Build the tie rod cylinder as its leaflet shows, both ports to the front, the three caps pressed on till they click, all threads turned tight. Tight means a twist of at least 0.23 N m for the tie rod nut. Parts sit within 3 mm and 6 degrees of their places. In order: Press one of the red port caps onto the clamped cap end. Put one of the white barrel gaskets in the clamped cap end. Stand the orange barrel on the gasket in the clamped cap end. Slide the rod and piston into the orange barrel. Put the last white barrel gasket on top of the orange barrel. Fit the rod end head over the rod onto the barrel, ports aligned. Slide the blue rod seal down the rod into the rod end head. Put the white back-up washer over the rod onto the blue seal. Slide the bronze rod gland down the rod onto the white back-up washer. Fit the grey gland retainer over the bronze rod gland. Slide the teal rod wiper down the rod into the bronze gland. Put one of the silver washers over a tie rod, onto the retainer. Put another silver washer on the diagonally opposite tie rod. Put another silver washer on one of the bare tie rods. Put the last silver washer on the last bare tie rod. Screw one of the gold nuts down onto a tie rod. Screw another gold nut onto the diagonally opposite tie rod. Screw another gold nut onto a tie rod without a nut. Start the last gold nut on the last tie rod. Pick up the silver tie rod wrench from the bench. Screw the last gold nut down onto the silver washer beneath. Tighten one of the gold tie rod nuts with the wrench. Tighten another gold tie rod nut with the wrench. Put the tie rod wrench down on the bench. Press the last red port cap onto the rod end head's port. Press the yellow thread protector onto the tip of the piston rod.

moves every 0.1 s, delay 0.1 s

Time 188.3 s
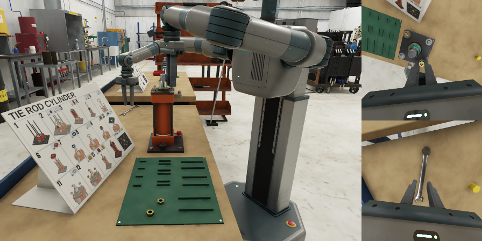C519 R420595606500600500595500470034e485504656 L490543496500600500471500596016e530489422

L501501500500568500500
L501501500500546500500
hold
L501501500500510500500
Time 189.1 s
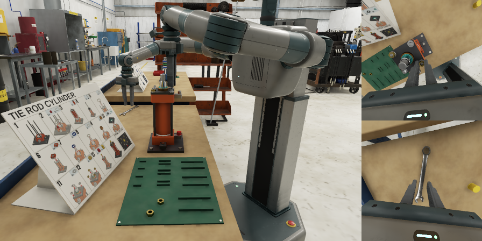C519 R420595606500600500595500470034e485504656 L490543496500600500532500595016e529492423

L501500500500454500509
L501499500500435500500e506473499
L501498500500427501500
L501498499500424501500
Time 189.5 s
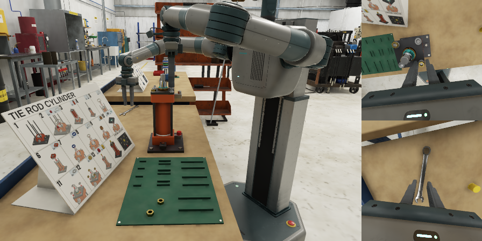C519 R420595606500600500595500470034e485503656 L490543496500600500476500597025e531484422

L501499499500423501500
L501499500501422501500
L502499500501422500500e504482502
L502499500501423500500
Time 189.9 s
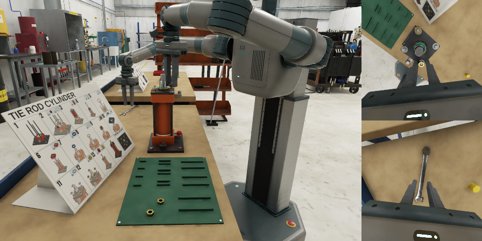C519 R420595606500600500595500470034e485503656 L490543496500600500412500547025e532479423

L502498499501423500500
L501499500500423501500
L501499499500423501500
L502499500500423500500
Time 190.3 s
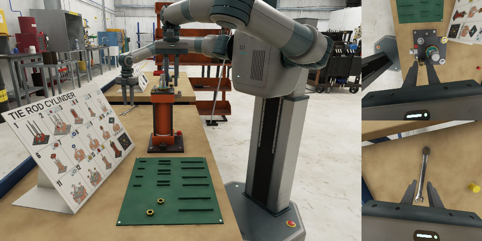C519 R420595606500600500595500470034e485503656 L490543496500600500403500476025e533474423

L501499500500423501500e506478506
L502499500500422500500
L501498500500422501500
L502498500501422501500
